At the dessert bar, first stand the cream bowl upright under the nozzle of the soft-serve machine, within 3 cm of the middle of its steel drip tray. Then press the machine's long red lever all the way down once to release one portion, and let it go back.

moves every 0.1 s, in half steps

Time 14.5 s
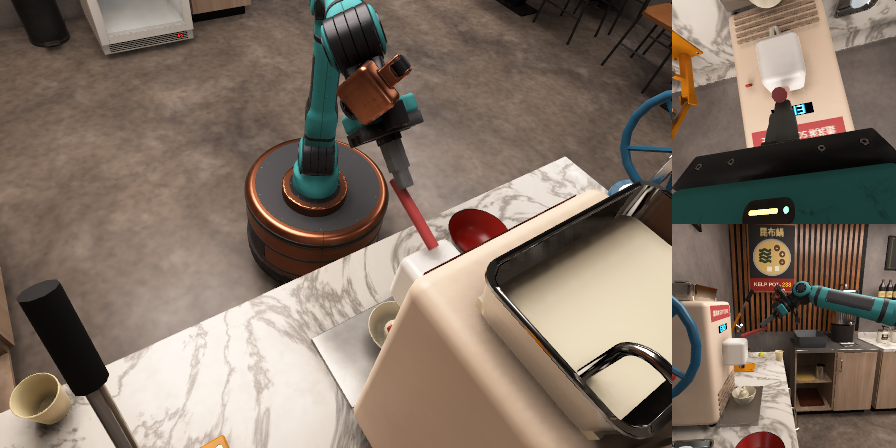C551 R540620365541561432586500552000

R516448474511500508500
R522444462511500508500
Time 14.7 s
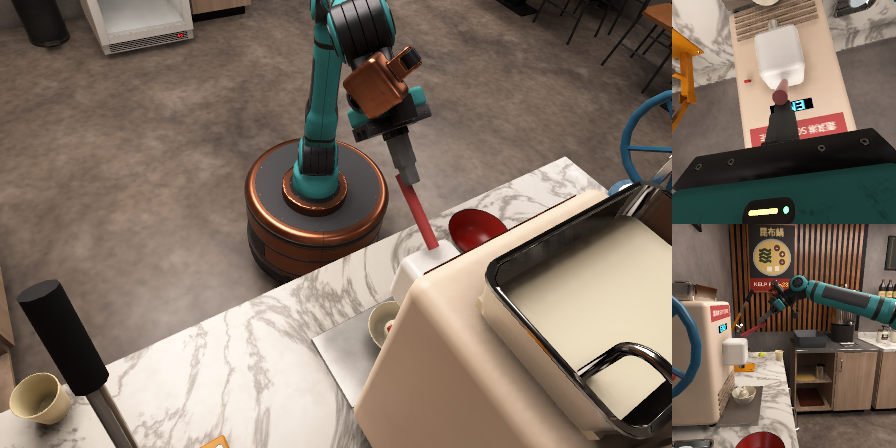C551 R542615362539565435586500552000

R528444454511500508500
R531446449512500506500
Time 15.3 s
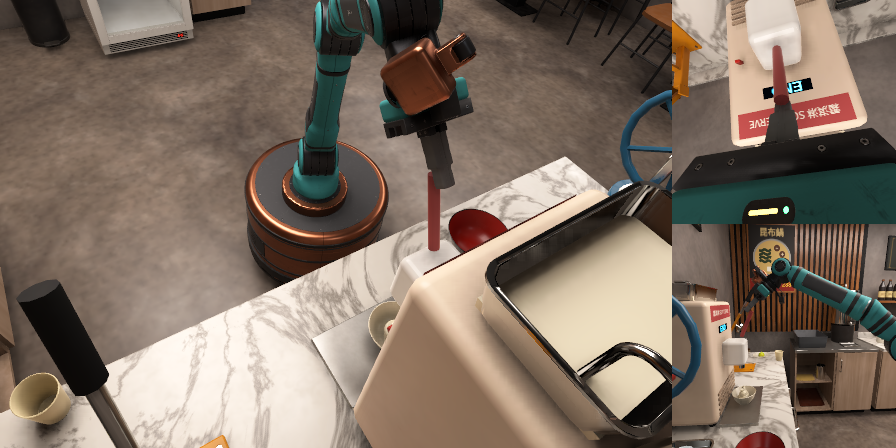C551 R549603350536572440586500552000

R505482496500500500500
hold
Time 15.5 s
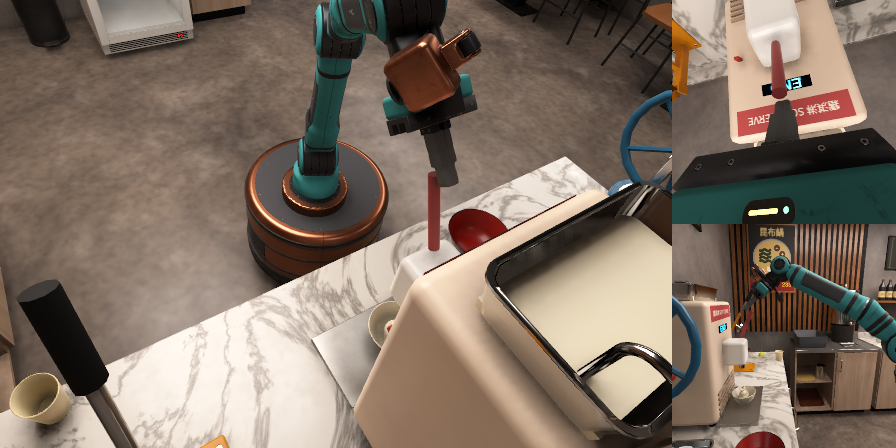C551 R549602350536572440586500552000

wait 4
R498496504
hold
hold
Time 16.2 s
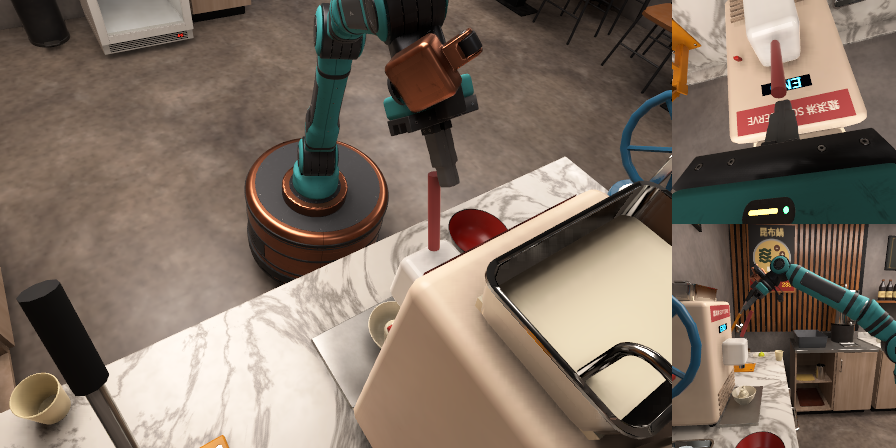C551 R550602349536572440586500552000

R489478517500500500540
R482460531500500500540
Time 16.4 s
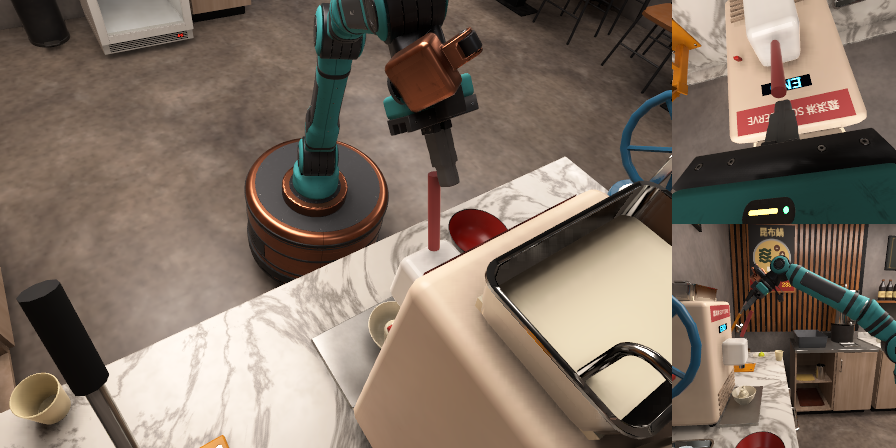C551 R549602349536572440586500552000

R468444553500500500540
R458440568500500500540
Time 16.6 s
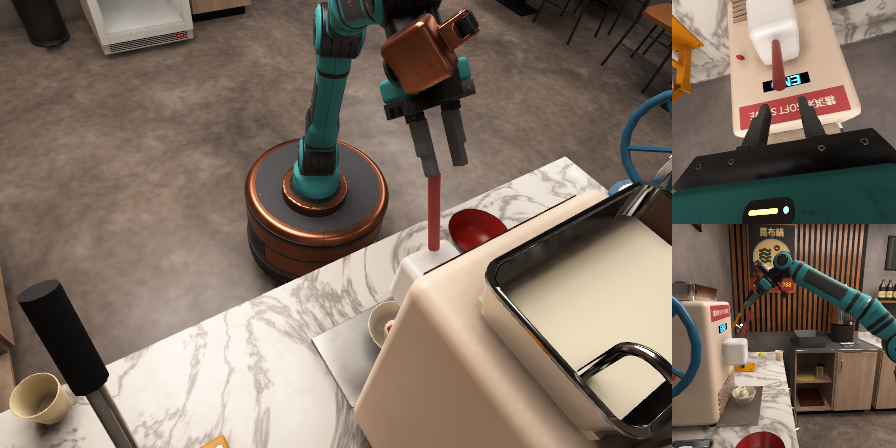C551 R547597353536572440586500552046

R448448583500500500540
R445460589500500500540
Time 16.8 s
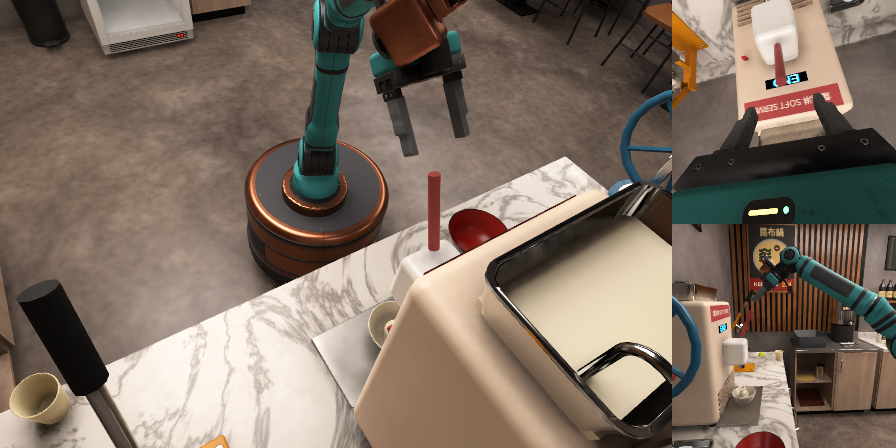C551 R543592360536572440586500552086

R449472584500500500524
R456480572
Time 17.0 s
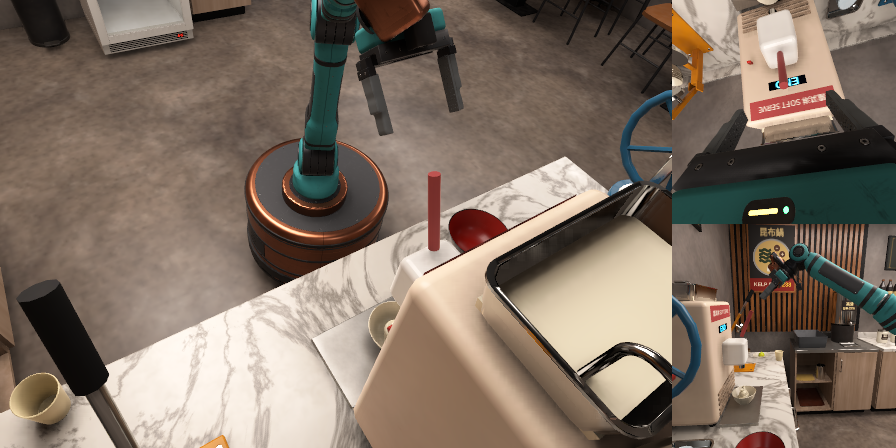C551 R539590366536572440586500552110

R468486553
R479490536
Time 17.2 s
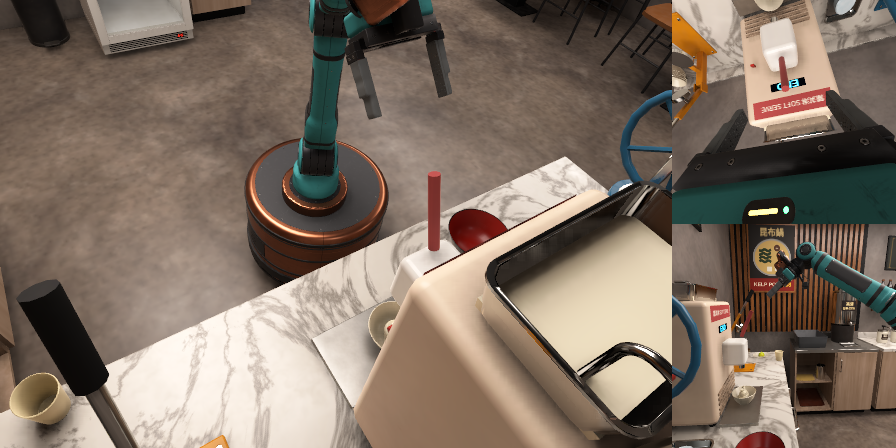C551 R536588372536572440586500552110

R489494521
hold
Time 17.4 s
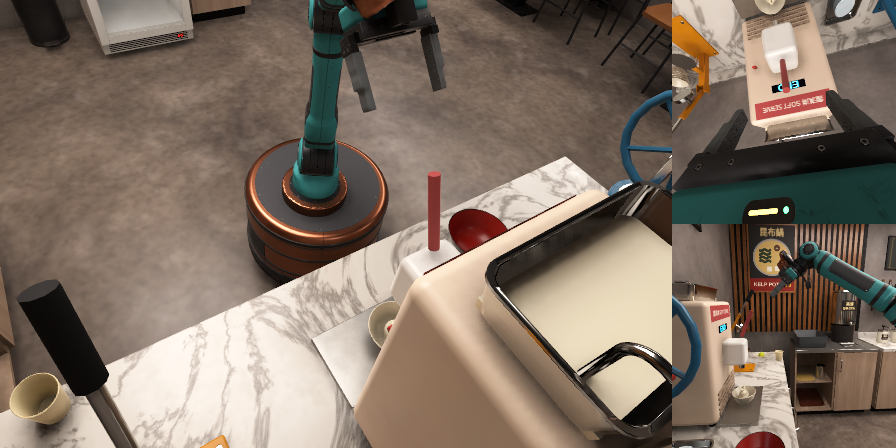C551 R534588375536572440586500552110

hold
hold
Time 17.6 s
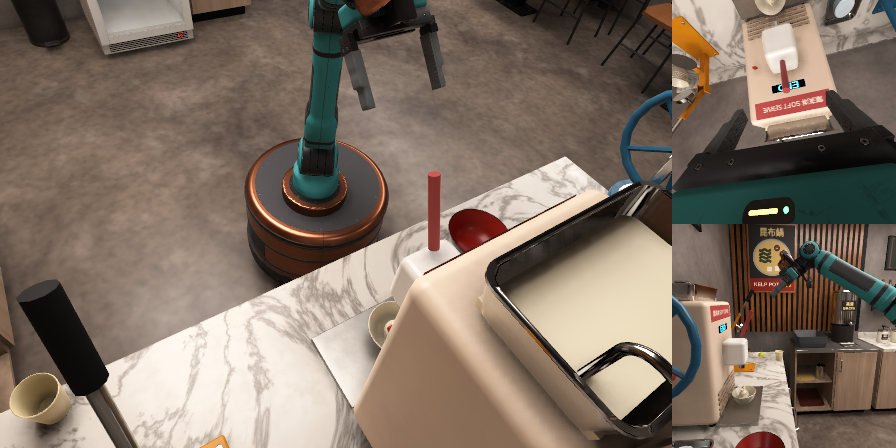C551 R534588375536572440586500552110

R499498502
hold
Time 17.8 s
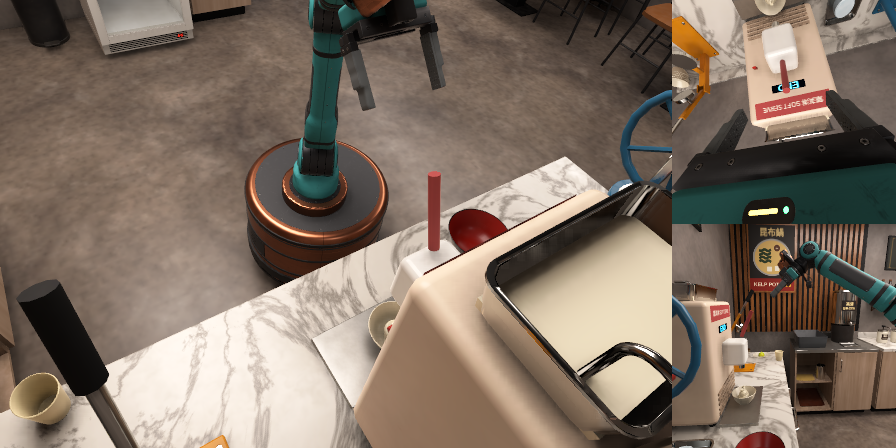C551 R534588375536572440586500552110

hold
hold
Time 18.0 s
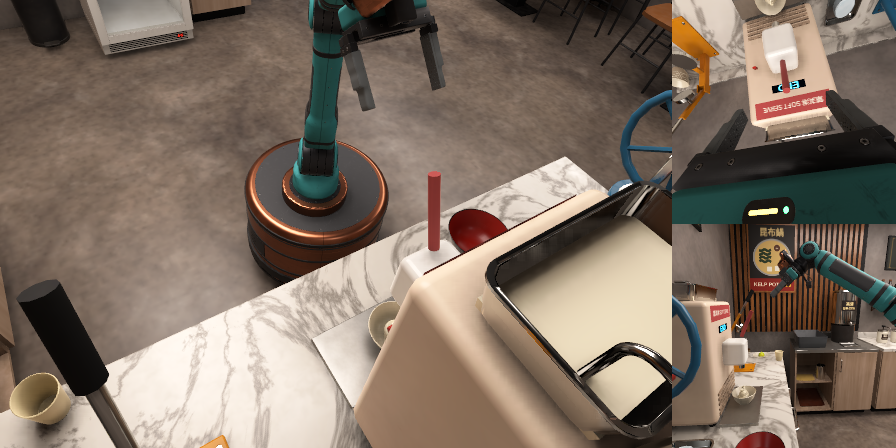C551 R534588375536572441586500552110

hold
hold
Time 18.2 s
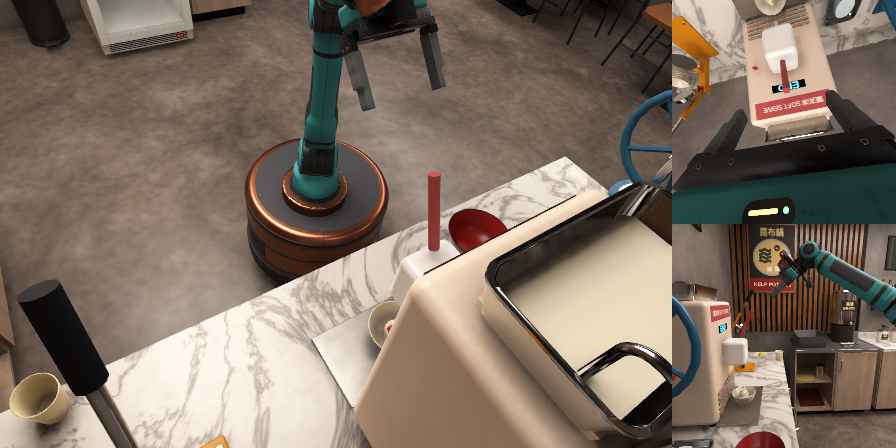C551 R534588375536572441586500552110

done
